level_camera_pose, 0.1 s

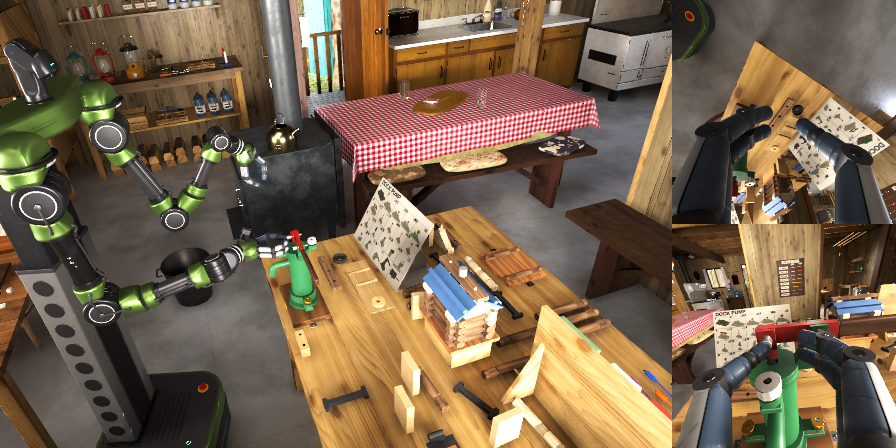R -236 881 1294, 96 2 28, 28 0 -96, 30, tips 0 -24 146, 12 23 146, -12 23 147. L -354 818 1643, 29 96 0, 68 -20 71, 26, tips 0 22 145, 12 -21 146, -12 -21 146. Base. Camera 1190, -4 54 84, 100 7 0
R441720574596502528528500404030t500500500i500500500m500500500 L411705661529596500568480571026t500500500i500500500m500500500 B500500500

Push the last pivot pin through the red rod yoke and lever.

R443720574596502528528500404030t500501500 L411705661529596500568479571026t500499500
